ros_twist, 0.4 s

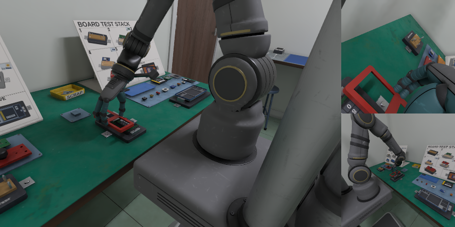R 357 88 52, 0 0 -100, -2 100 0, 44, tips 13 11 105, 18 68 105, 4 68 105. Base. Camera -38 381 341, 49 -72 -49, -80 -60 9

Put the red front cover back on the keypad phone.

twist: {linear: {x: 0.005, y: -0.033, z: -0.006}, angular: {x: 0.00, y: 0.00, z: -0.02}}
gripper: {position: 0.030}
thumb: {thumb_x: 0.000, thumb_y: 0.000, thumb_z: 0.000}
index: {index_x: 0.000, index_y: 0.000, index_z: 0.000}
middle: {middle_x: 0.000, middle_y: 0.000, middle_z: 0.000}
cmd_vel: {linear: {x: 0.000, y: 0.000}, angular: {z: 0.000}}
